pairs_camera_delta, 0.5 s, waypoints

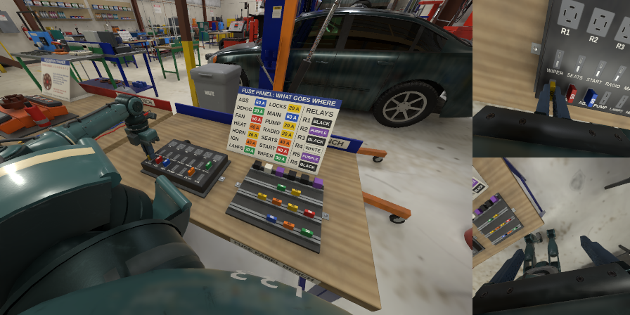R 395 7 64, 0 77 64, 73 44 -52, 110. L -348 -10 655, -1 77 64, 91 28 -31, 8. Base. Head 43 40. Camera 487, 0 -77 -64

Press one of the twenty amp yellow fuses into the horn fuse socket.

R: position x=+0 y=-1 z=+0 | L: position x=+0 y=+7 z=+6 rotation rx=-0.2 ry=+0.1 rz=+0.0 grip=-8 | base forward=+0 left=+0 turn_left=+0.0 | head pan=-0.1 tilt=-0.1
